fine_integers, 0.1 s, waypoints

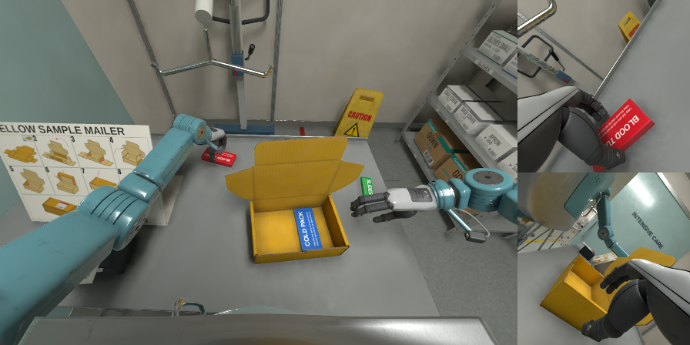R 344 -274 982, 7 47 -88, 4 88 47, 63, tips 15 8 124, 21 85 125, 5 86 125. L 644 153 895, 2 8 -100, -95 31 1, 63, tips 15 -8 124, 21 -86 125, 4 -86 125. Base. Head 0 52. Camera 114 0 1452, 61 0 -79, 0 -100 0
34369,-27411,98167,878,29890,7507,6279,1519,778,12441,2113,8547,12543,459,8566,12502,64377,15256,89495,-18010,24944,809,6337,1497,-785,12426,2122,-8594,12499,443,-8650,12512,0,0,0,-9,9087

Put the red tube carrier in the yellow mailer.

34351,-27413,98174,811,29960,7376,6292,1522,778,12438,2118,8549,12541,462,8581,12505,64373,15246,87789,-17990,24936,797,6271,1484,-838,12425,2126,-8570,12500,442,-8614,12510,-10,5,-1,92,9005
